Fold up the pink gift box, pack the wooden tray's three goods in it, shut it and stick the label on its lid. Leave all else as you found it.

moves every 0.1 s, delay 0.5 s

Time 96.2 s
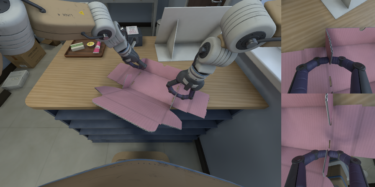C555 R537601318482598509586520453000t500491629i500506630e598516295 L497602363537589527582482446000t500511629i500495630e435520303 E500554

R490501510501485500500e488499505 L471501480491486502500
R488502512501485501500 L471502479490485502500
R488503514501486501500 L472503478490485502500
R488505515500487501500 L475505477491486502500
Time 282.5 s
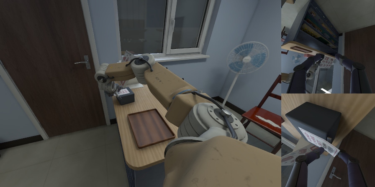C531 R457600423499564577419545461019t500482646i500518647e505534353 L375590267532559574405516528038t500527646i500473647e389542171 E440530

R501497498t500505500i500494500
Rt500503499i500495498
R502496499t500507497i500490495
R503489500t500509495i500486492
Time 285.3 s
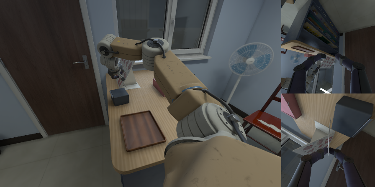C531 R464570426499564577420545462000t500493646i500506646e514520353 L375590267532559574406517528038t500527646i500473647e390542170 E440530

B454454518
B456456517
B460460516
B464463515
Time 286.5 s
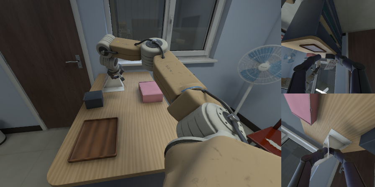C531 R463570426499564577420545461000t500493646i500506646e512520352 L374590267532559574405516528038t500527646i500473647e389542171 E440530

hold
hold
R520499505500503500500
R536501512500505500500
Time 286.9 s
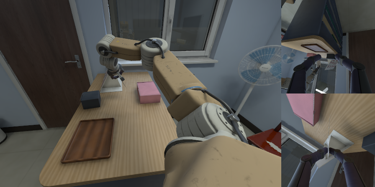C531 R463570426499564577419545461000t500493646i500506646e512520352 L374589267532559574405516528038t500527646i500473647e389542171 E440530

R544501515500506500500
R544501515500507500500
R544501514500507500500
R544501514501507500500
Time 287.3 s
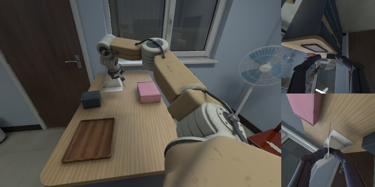C531 R464570426499564577419545461000t500493646i500506646e513520353 L375589267532559574405516528038t500527646i500473647e389542171 E440530

R544501515501507500500
R543501514500507500500
R545500515500507500500
R543500514501507499500
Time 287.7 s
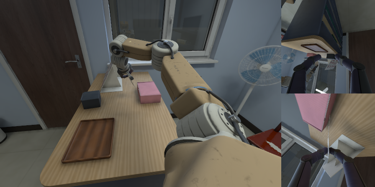C531 R480571432506564576416545468000t500493646i500506646e523522356 L375589267532559574405516528038t500527646i500473647e389542170 E440530

R544501515501507499500
R540500513500506500500t500506497i500494498
R526499507500504500500
hold
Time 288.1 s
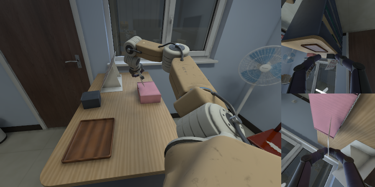C531 R499573439514564575414545477000t500493646i500506646e534525357 L375589267532559574406516528038t500527646i500473647e389542171 E440530

hold
R499498498
R500500498
R499508499500502500500e490499500
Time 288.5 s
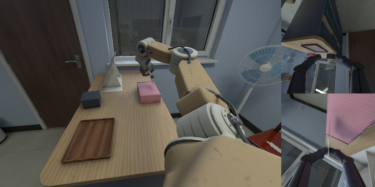C531 R517574446521564574412545485000t500493646i500506646e542528357 L375589267532559574405516528038t500527646i500473647e389542171 E440530

R498516499500503500500
R498515499501503500500
R499511498
R496508497
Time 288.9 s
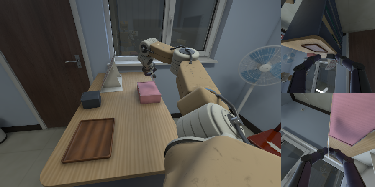C531 R520574447522564573412545487000t500493646i500506647e542528357 L374590267532559574406516528038t500527646i500473647e389542171 E440530

R491507497
R486507497
R485509496t500505498
R487510496
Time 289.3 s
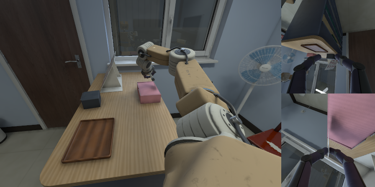C531 R519579447525564573412546490000t500493646i500506647e540529358 L375589267532559574405516528038t500527646i500473647e389542171 E440530

R489511496
R489513496
R490514497
R492514497
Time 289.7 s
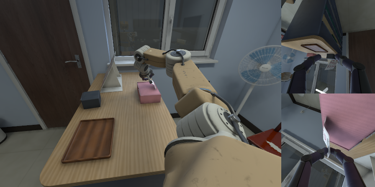C531 R515583447525564573411546491000t500493646i500507647e536530358 L374589267532559574405516528038t500527646i500473647e389542171 E440530

R494515497
R495515497
R497515497
R498508498
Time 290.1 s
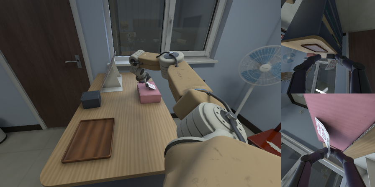C531 R510589446525564573411546491000t500493646i500507647e531532359 L375589267532559574405516528038t500527646i500473647e389542171 E440530

R500501498
hold
hold
R504497499499500508500t500502499i500496498
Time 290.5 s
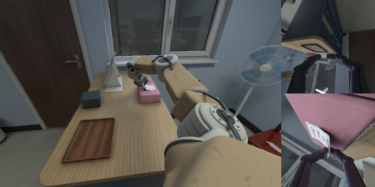C531 R507597446525564573412546491000t500493646i500507647e528536359 L375589267532559574405516528038t500527646i500473647e389542170 E440530

R507496499498500516500t500499500i500499500
R508496499497500519500t500498500i500502500
R508498499497500519500t500496500i500504500
R507500499498500519500t500489500i500512500
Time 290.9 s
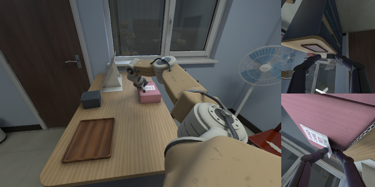C531 R506599446525564573411546491000t500493646i500507647e527537359 L375589267532559574405516528038t500527646i500473647e389542171 E440530

R507501499498500519500t500478500i500525499
R507501499498500519500t500473500i500536497
R506500499498499518500i500534496
R503500499498499514500i500528496
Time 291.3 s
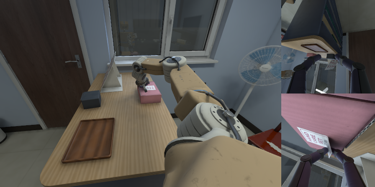C531 R507599446513569571405529490000t500492646i500507647e537537359 L375589267532559574406516528038t500527646i500473647e389542171 E440530

R501501498499500509500t500490501i500522497
R500502498499500505500t500487502
Rt500484503
R500503498t500482503i500515499
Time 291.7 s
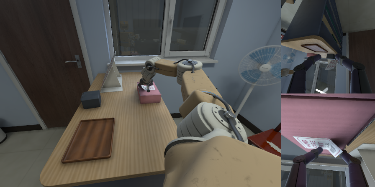C531 R509600446493572569401501490038t500472646i500527646e551540357 L375589267532559574406516528038t500527646i500473647e389542171 E440530

Rt500480503i500514500
Rt500479503i500512500
Rt500477503i500510501
Rt500491502i500496502
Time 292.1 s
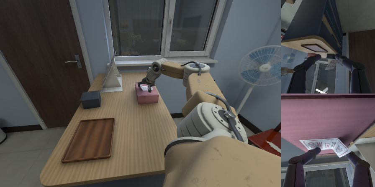C531 R510599446484571569401488489052t500472644i500541644e557542356 L374589267532559574406516528038t500527646i500473647e389542171 E440530

Rt500510499i500474500
Rt500524494i500456494
Rt500530490i500451486
Rt500490501i500505501
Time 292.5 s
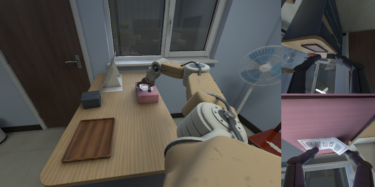C531 R509599446483571569401487488070t500465645i500551645e557542357 L374590268532559574406516528038t500527646i500473647e389542172 E440530

Rt500475505i500522505
Rt500467507
Rt500473504
Rt500478502
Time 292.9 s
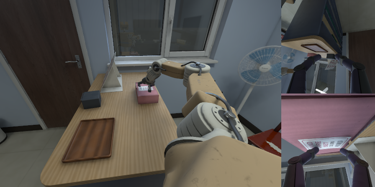C531 R510599447483571569401487489045t500471645i500533645e557542356 L374589268532559574405516528038t500527646i500473647e389542171 E440530

Rt500481501
Rt500483500
Rt500485500
hold
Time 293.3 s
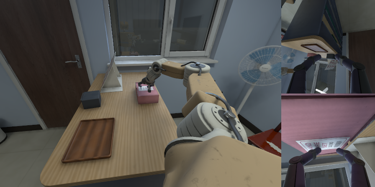C531 R509599446482571568402486488047t500470644i500533646e557542356 L375590268532559574405516528038t500527646i500473647e389542171 E440530

R506505499t500497501i500494500
R510498498499501502500t500509501i500488500
R513492496t500510500
R506488494500500496500t500511500i500488500
